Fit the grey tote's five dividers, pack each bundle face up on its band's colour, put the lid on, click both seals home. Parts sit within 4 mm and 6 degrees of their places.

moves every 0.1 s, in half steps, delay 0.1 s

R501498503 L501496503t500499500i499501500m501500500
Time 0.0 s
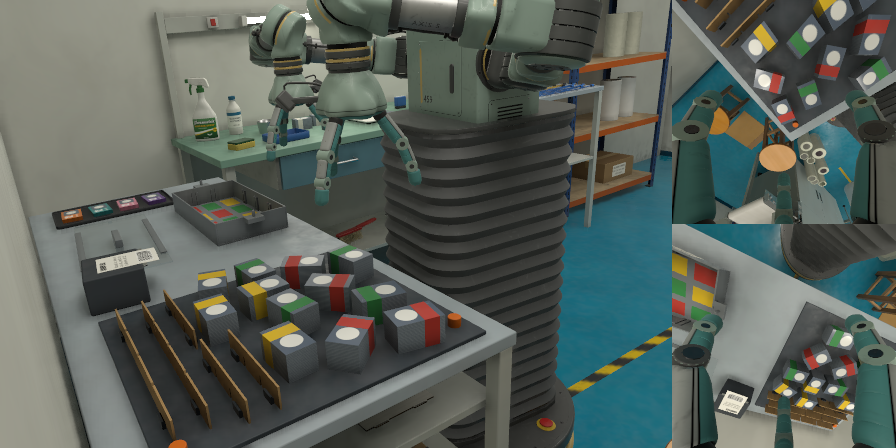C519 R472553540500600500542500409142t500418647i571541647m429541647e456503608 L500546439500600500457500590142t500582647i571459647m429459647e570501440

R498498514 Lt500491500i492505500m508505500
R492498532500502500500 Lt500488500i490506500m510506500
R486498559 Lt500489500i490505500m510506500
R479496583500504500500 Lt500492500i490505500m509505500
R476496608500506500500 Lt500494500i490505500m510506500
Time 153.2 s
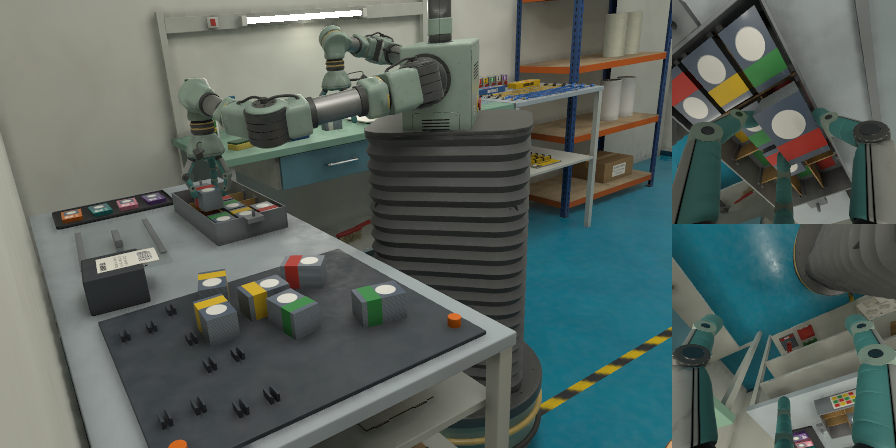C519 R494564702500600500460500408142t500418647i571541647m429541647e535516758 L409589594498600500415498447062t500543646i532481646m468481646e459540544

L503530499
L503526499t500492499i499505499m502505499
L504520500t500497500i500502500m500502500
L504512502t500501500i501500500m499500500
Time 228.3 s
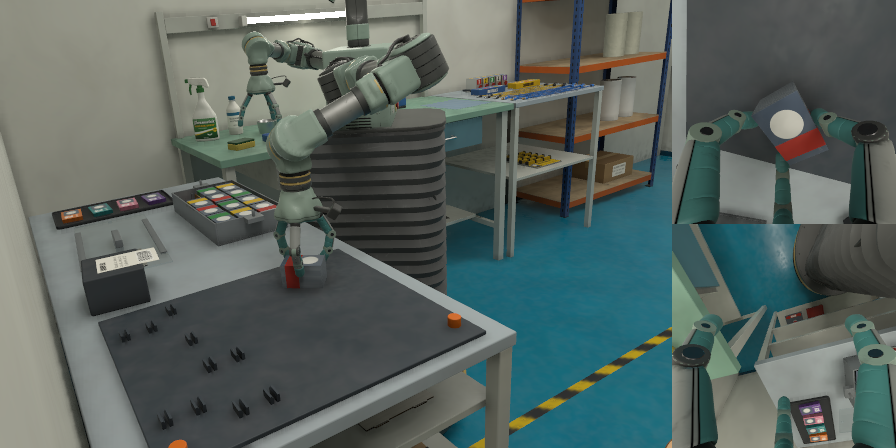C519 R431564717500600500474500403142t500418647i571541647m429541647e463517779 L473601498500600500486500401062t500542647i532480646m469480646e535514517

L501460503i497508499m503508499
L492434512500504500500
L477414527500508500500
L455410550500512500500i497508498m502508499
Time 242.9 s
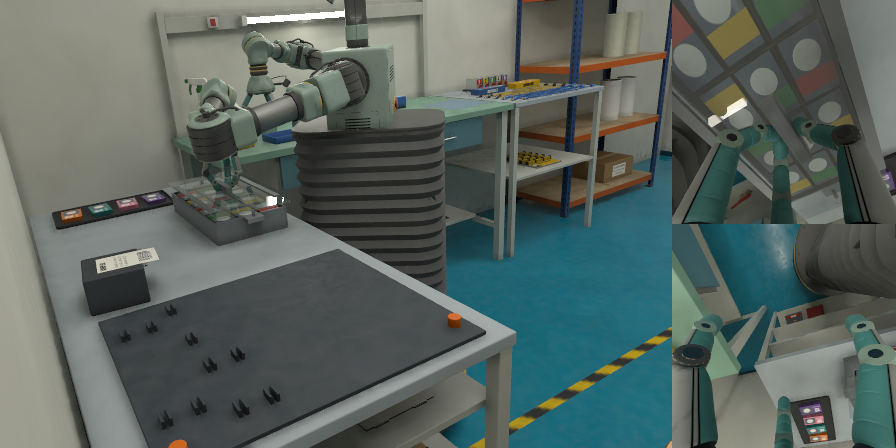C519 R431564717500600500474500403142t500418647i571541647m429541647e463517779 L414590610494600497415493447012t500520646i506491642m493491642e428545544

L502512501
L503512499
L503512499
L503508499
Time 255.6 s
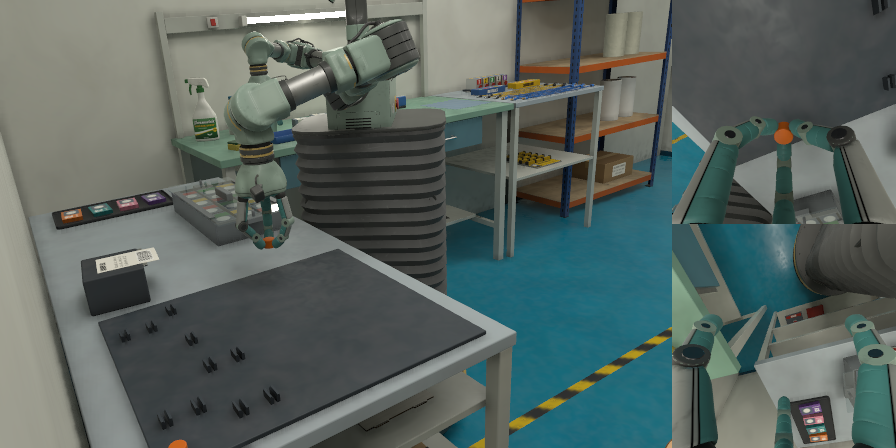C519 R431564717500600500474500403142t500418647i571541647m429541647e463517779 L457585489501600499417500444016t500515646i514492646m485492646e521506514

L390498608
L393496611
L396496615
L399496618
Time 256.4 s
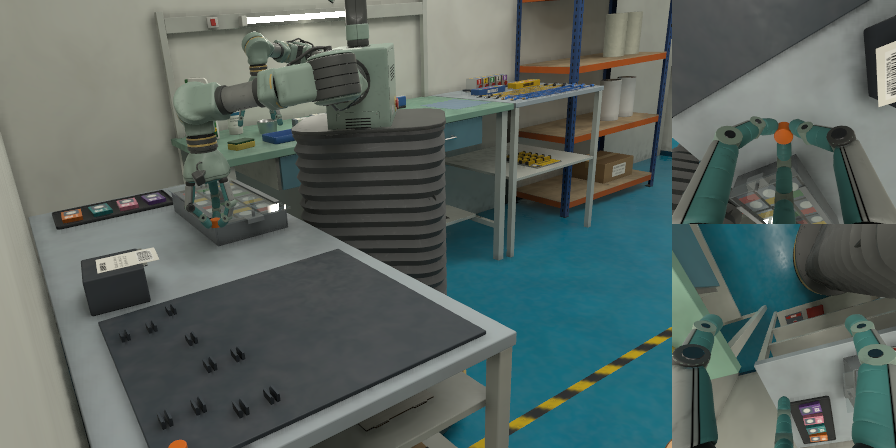C519 R431564717500600500474500403142t500418647i571541647m429541647e463517779 L425585524500600500417500445016t500515646i514492646m485492646e495516509

hold
L498496508502500501500t500495498i492503496
hold
hold
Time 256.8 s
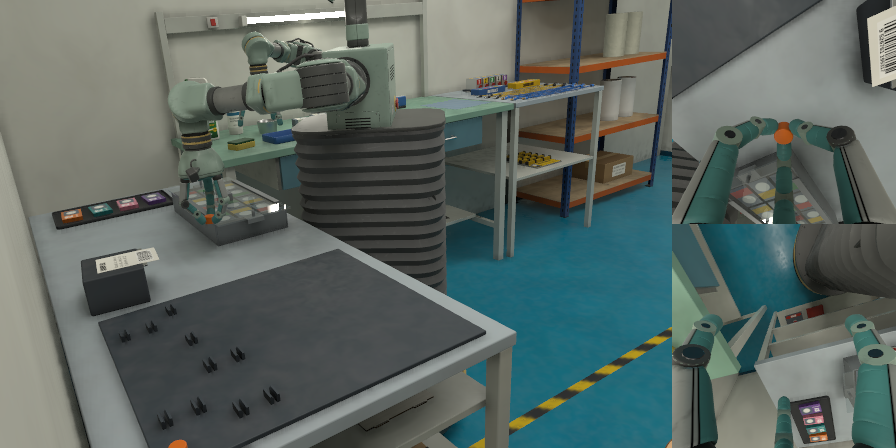C519 R431564717500600500474500403142t500418647i571541647m429541647e463517779 L422585528500600500416500445017t500515646i514492646m485492646e490519509

L475498539
L450498578
L430498613
L424498630500502500500
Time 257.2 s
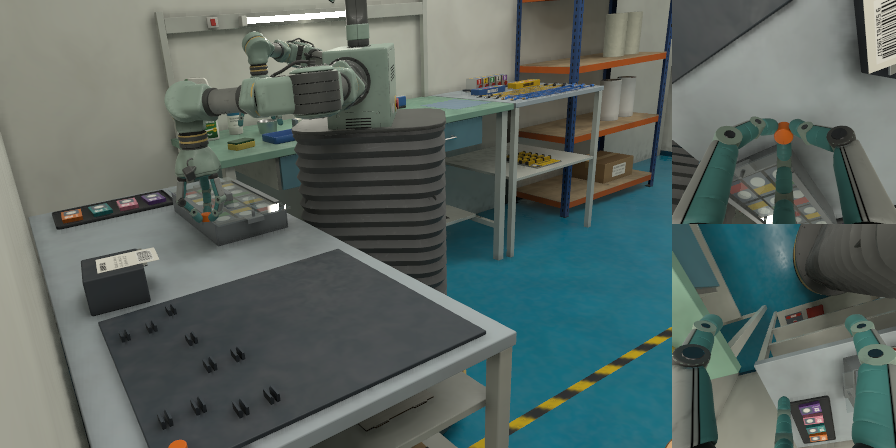C519 R431564717500600500474500403142t500418647i571541647m429541647e463517779 L418585534500600500416500445017t500515646i514492646m485492646e486522509

L426496635
L429496639e359574552
L433494641
L436496642
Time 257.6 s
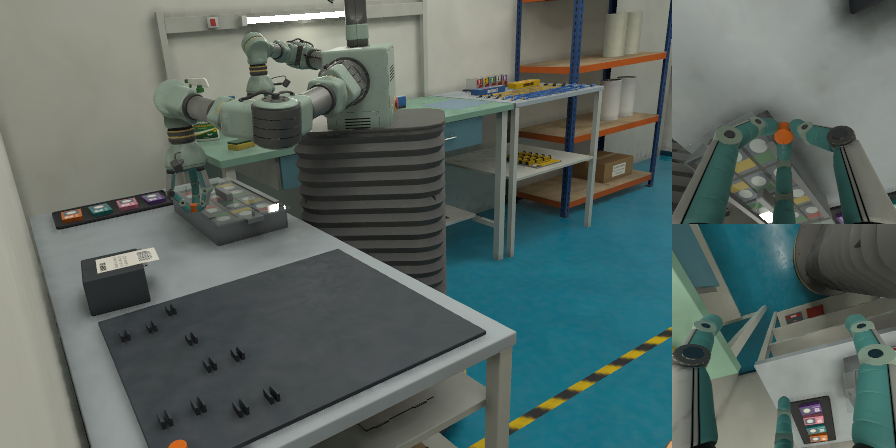C519 R431564717500600500474500403142t500418647i571541647m429541647e463517779 L406585555500600500416500446017t500515646i514492646m485492646e466535514

L440494644
L443496646500502500500
L449496648e377518595
L453496648e384502598
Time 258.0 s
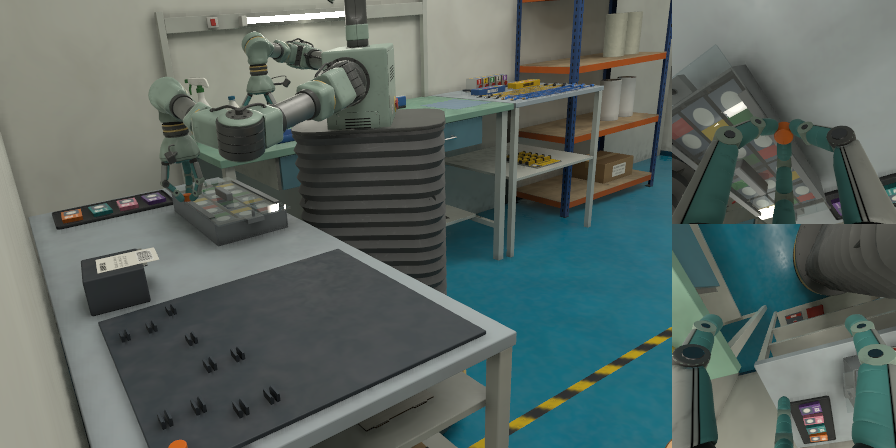C519 R431564717500600500474500403142t500418647i571541647m429541647e463517779 L397585577500600500416500446017t500515646i514492646m485492646e447542525

L459496651e390492603
L463496651
L467496652e406490613
L471498652e415494617
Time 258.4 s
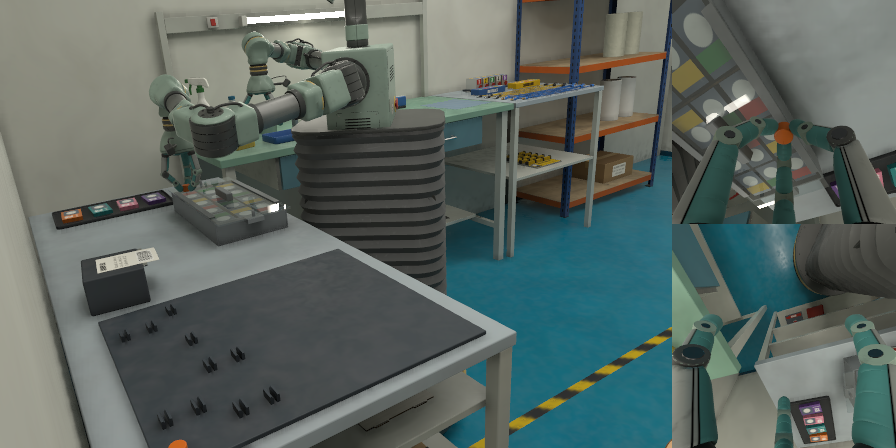C519 R431564717500600500474500403142t500418647i571541647m429541647e463517779 L391585600501600500416500446017t500515646i514492646m485492646e430542540

L476498652
L480498652
L484498653500502500500e436486629
L489498652e444486630
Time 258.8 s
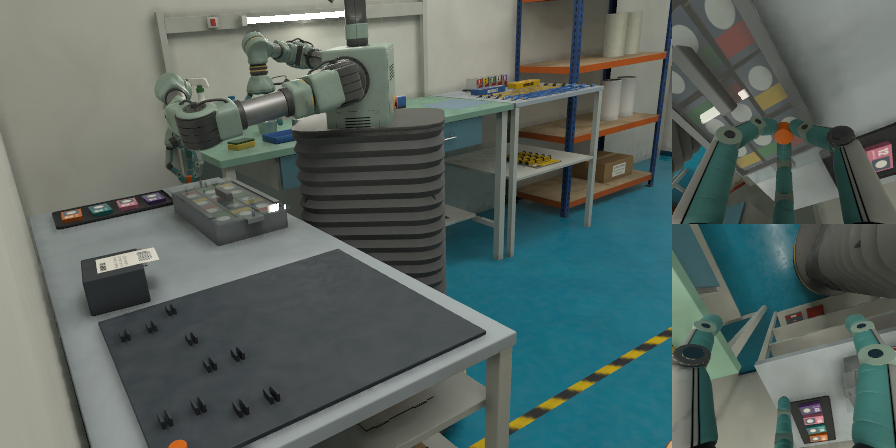C519 R431564717500600500474500403142t500418647i571541647m429541647e463516779 L387585623501600500416500446017t500515646i514492646m485492646e418541559

L494500645e454490627
L499506630e467504619
L501518598501500503500
L504528563
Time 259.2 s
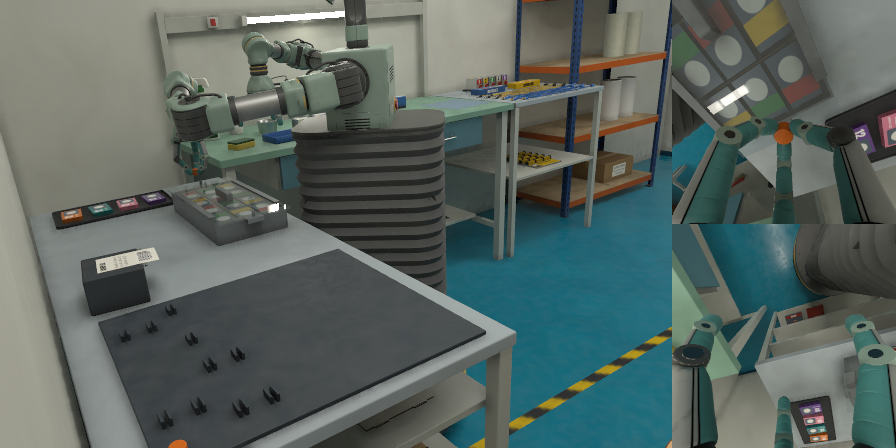C519 R431564718500600499474499403142t500418647i571541647m429541647e463517779 L386585645501600499415500447017t500515646i514492646m485492646e410539578

L504526530
hold
hold
hold
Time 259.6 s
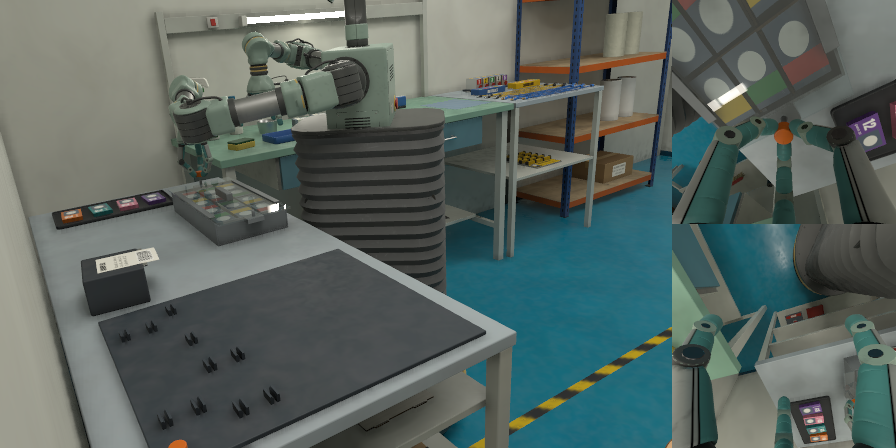C519 R431564717500600499474499403142t500418647i571541647m429541647e463516779 L386589651500600500415500447017t500515646i514492646m485492646e409542586

L503498499
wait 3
L502498496
L503498495
hold
hold
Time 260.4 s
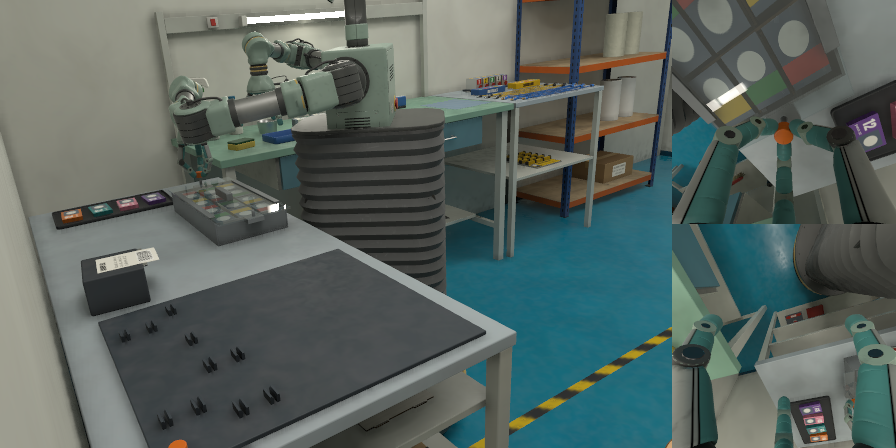C519 R431564718500600499474499403142t500418647i571541647m429541647e463516779 L386590651500600500415500447017t500515646i514492646m485492646e409542586

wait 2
L501500498
L503504499498500499500
L503510499
L503512499
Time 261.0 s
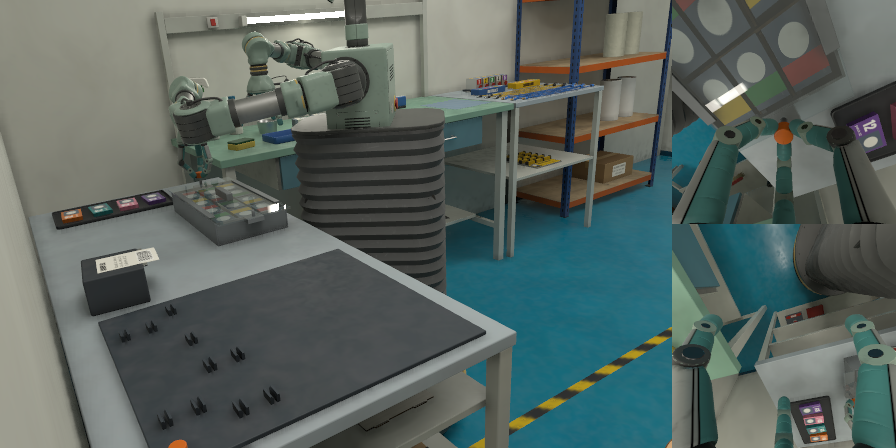C519 R431564717500600499474499403142t500418647i571541647m429541647e463516779 L386590651500600500415500447017t500515646i514492646m485492646e409542585

L503514499
L501514498
L501514498
L501512498
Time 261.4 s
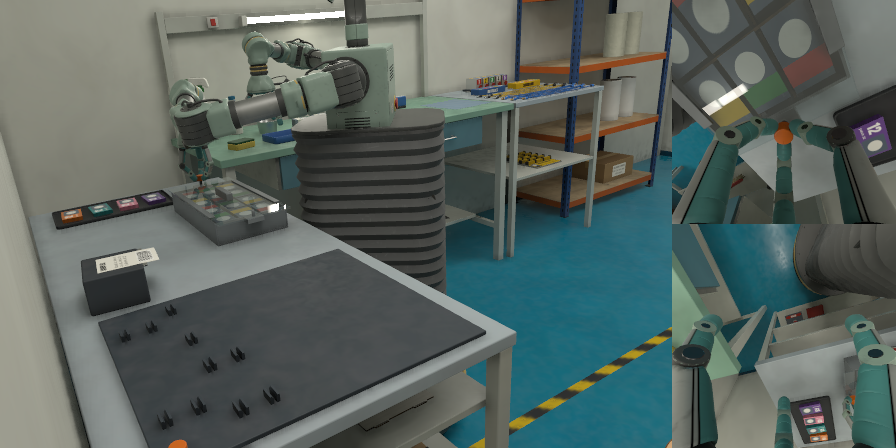C519 R431564717500600499474499403142t500418647i571541647m429541647e463516779 L386592651500600499415500447017t500515646i514492646m485492646e409544586

L503510499
L503506499i493503497m510506494
L503504499
hold
